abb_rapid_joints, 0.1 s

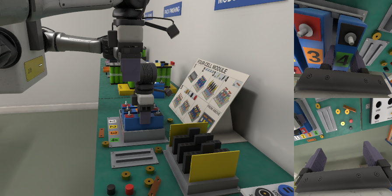R joints 129 70 -114 109 107 -98 38, 440 -401 1063, 0 0 -100, 0 -100 0, 94. L joints 88 -12 -102 64 93 -79 79, 509 -174 838, 0 0 -100, 5 -100 0, 39. Torso joints 234. Base. Camera 407 -902 1164, 15 94 -32, 99 -15 2
T_ROB_R: MoveAbsJ [129.2,69.7,-113.8,109.4,106.5,-98.2,38.1], vmax, fine, tool0;
T_ROB_R: g_MoveTo 94.0;
T_ROB_L: MoveAbsJ [87.9,-11.8,-101.9,63.9,93.1,-78.5,78.6], vmax, fine, tool0;
T_ROB_L: g_MoveTo 38.9;
Set_torso [234.2];
Set_base [0.0,0.0,0.0];

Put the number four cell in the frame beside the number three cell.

T_ROB_R: MoveAbsJ [129.2,69.7,-113.8,109.5,106.6,-98.2,38.2], vmax, fine, tool0;
T_ROB_L: MoveAbsJ [87.7,-11.8,-102.0,64.1,93.0,-78.4,78.6], vmax, fine, tool0;
T_ROB_L: g_MoveTo 53.9;
Set_base [0.1,0.0,0.0];
